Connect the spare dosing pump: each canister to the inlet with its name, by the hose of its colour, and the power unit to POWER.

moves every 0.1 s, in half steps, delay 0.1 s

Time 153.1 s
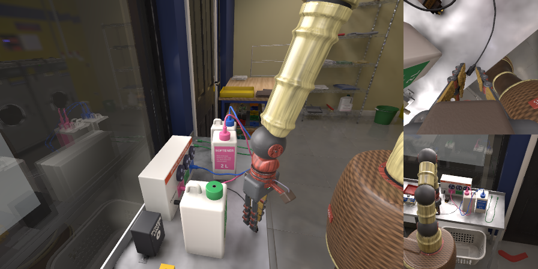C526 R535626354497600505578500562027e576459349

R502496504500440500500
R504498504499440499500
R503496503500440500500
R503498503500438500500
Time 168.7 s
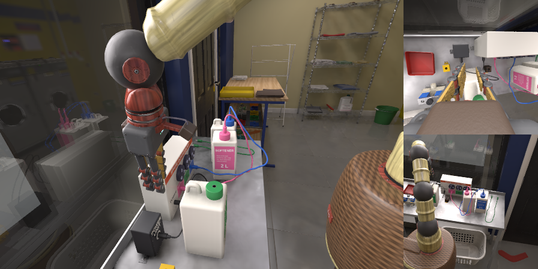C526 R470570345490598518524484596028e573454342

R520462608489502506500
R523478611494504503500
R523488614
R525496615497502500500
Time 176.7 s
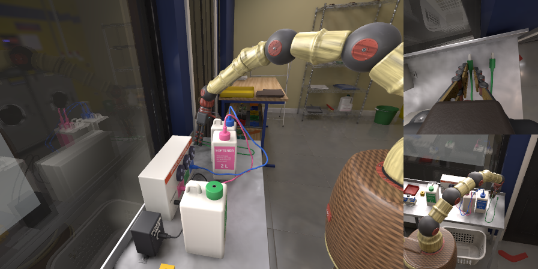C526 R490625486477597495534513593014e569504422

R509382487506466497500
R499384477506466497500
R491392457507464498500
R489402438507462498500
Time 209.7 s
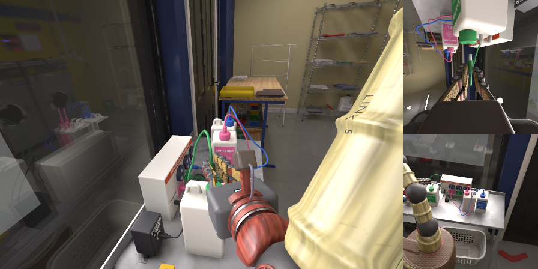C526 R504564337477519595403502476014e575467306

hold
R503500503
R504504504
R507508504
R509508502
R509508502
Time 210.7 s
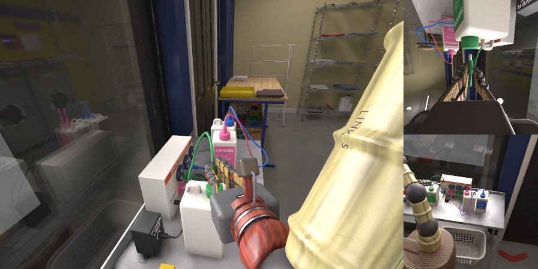C526 R505568338477519595403502476014e574469305

R503506503500500503500
R503508503
R501510501
R503508500
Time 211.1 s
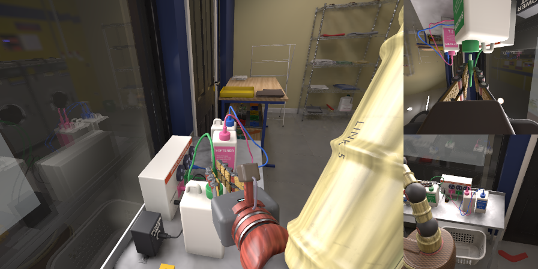C526 R505570338477519595403501476014e573470304

R503506500
R504508501
R504508504499500499500
R504508504
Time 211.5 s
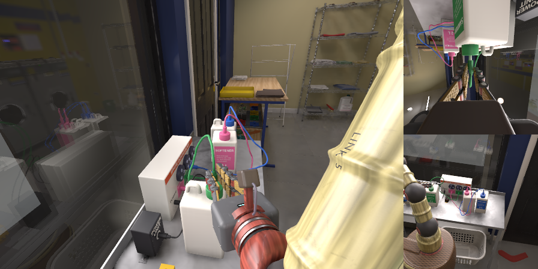C526 R505572338477519595403501476014e572472304

hold
hold
hold
hold
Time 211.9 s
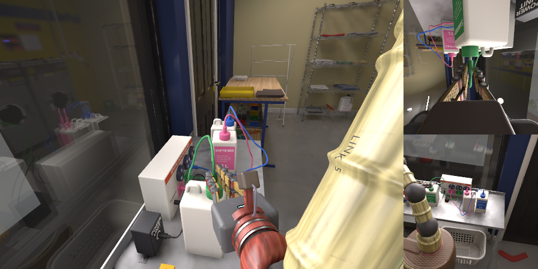C526 R505573338477519595403501476014e572472304

R506504503
R507508504
R507512504500500497500
R507512504498500496500
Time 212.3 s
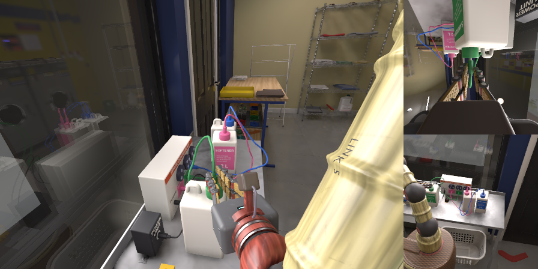C526 R505573338476519595403501476014e572472303

R507512504
hold
hold
R507516504496502496500
R507520504
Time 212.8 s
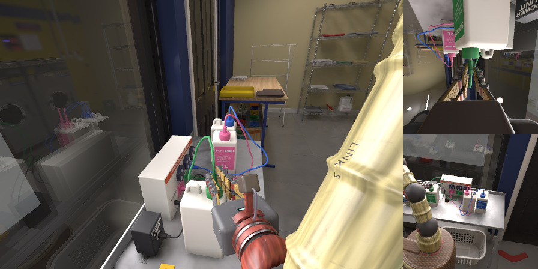C526 R505573338476518595403501476014e571473303

hold
hold
hold
R507512504
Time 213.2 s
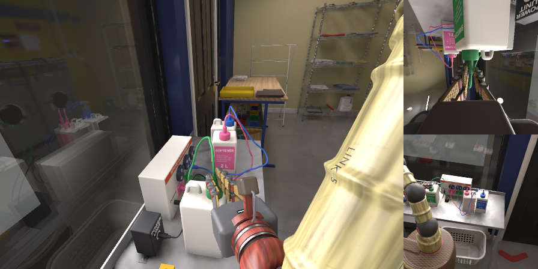C526 R505575338477518596403502476014e571474303

R507510504
R506506503
R506502503499500499500
R503496503500500500500
R501492501
hold
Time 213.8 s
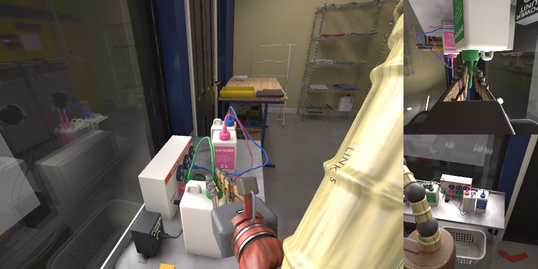C526 R505575338477519596403502476014e571474303

R501492501501500501500
hold
hold
R504496501500500500500
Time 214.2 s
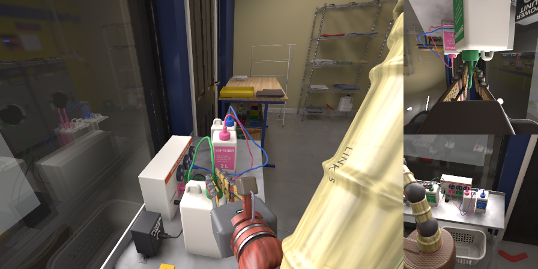C526 R505575338477519596403502476014e571473303

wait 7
R504496501500500500514
hold
hold
hold
hold
hold
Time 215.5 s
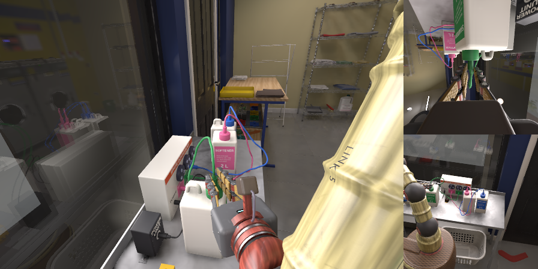C526 R505575338477519596403502476023e571473303

hold
hold
hold
hold
R507490474501500501500
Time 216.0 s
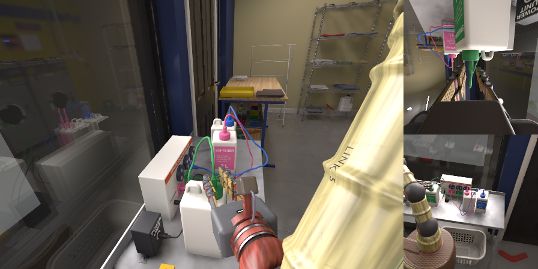C526 R505575338477519596403502476028e571473303

R515480446
R522468417500498503500
R524456405
R526436410
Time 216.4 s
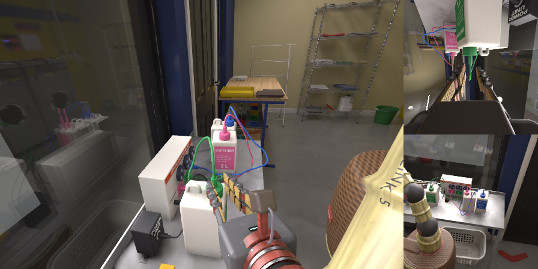C526 R508569323476518595403501475028e576472296

R524422424500502500532
R518420438
R515428448
R512442457
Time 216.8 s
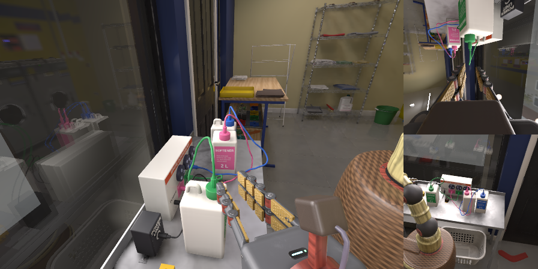C526 R512555308476518595403501476029e583466293

R511456467
R506474484
R504488496
hold
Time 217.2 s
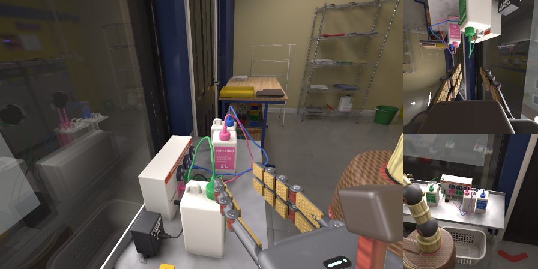C526 R513549304476518595403501476060e585464292

R503498503500500500500
hold
hold
hold
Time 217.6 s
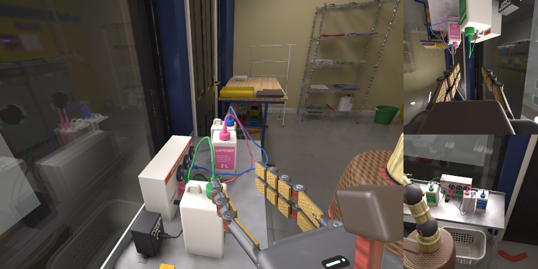C526 R513549304476518595403501476060e585464292

hold
hold
hold
hold
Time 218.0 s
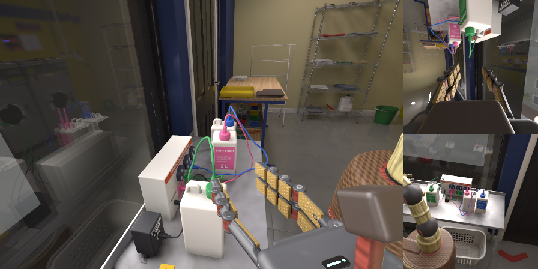C526 R513549304476518595403501476060e585464292

done
